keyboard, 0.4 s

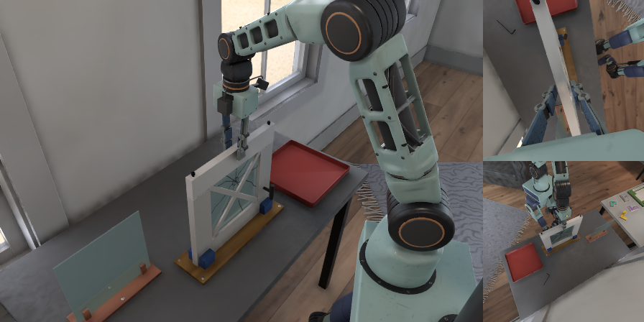R -6 599 833, -1 100 1, 78 2 -63, 33. Base. Camera 934, 1 61 79, 100 -2 0

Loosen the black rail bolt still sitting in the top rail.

> r17
